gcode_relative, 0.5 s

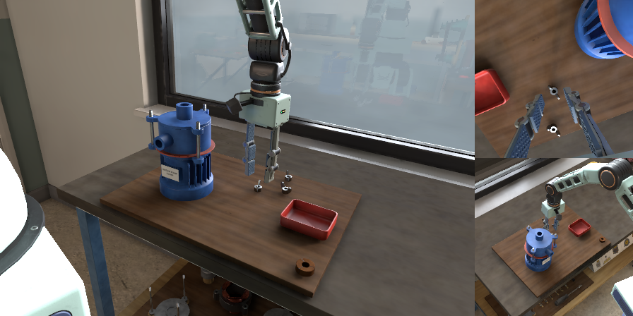R 587 182 69, 0 0 -100, -12 99 0, 43. Base. Camera 58 -273 423, 64 64 -42, 72 -69 4

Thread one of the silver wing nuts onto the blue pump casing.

G91 G1 X0.1 Y0.0 Z-2.3 A0.0 B0.3 C0.9 S43.0
